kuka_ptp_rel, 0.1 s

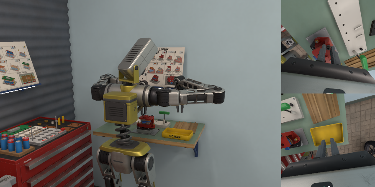R joints 92 70 -76 137 -86 97 -115, 321 -237 181, 14 1 -99, 5 -100 0, 17. L joints 96 26 -95 113 -86 86 -42, 364 50 125, 0 0 -100, 78 -62 0, 16. Torso joints 472. Base. Camera -1371 -723 651, 89 41 -20, 41 -91 -1

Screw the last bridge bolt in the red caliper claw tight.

L: PTP_REL {A1 0.16, A2 -0.03, A3 -0.04, A4 -0.02, A5 0.20, A6 0.06, A7 12.23}
